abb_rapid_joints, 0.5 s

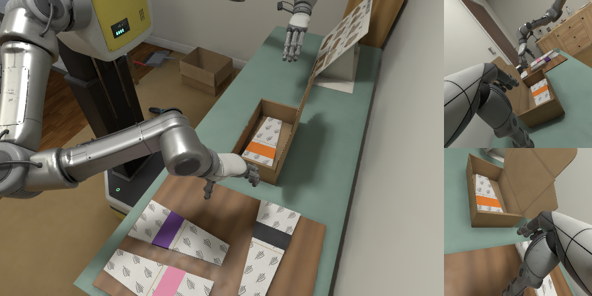R joints 31 59 -32 113 70 -63 -6, 617 -281 921, 1 0 -100, 64 77 0, 104, tips 9 -12 132, 25 110 136, 6 115 134, -11 115 130. L joints 29 59 -15 104 114 -67 -51, 595 262 1003, 8 -42 -91, -16 89 -42, 104, tips 9 11 133, 25 -111 135, 6 -113 134, -11 -114 131. Torso joints 752. Base. Camera 771 -633 1525, -29 58 -76, 90 44 0
T_ROB_R: MoveAbsJ [31.1,58.9,-31.8,112.5,70.5,-62.9,-5.8], vmax, fine, tool0;
T_ROB_R: g_MoveTo 103.7;
T_ROB_R: Set_thumb [8.5,-12.2,131.8];
T_ROB_R: Set_index [24.6,109.9,135.6];
T_ROB_R: Set_middle [6.4,114.6,134.1];
T_ROB_R: Set_ring [-11.3,115.2,130.1];
T_ROB_L: MoveAbsJ [29.1,58.9,-15.2,103.8,114.3,-67.4,-51.2], vmax, fine, tool0;
T_ROB_L: g_MoveTo 103.7;
T_ROB_L: Set_thumb [8.7,10.8,132.7];
T_ROB_L: Set_index [24.9,-110.6,135.4];
T_ROB_L: Set_middle [6.1,-113.4,134.5];
T_ROB_L: Set_ring [-11.1,-113.5,130.7];
Set_torso [752.3];
Set_base [0.0,0.0,0.0];

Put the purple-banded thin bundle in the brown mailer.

T_ROB_R: MoveAbsJ [27.5,67.2,-26.5,107.5,95.1,-66.9,-39.7], vmax, fine, tool0;
T_ROB_R: Set_thumb [8.7,-11.7,132.1];
T_ROB_R: Set_index [24.9,114.1,134.1];
T_ROB_R: Set_middle [6.4,114.2,134.7];
T_ROB_R: Set_ring [-11.3,114.7,130.6];
T_ROB_L: MoveAbsJ [29.2,58.9,-15.3,103.7,114.2,-67.4,-51.2], vmax, fine, tool0;
T_ROB_L: Set_thumb [8.9,10.7,132.3];
T_ROB_L: Set_index [25.3,-113.3,134.3];
Set_base [0.2,-0.1,0.0];
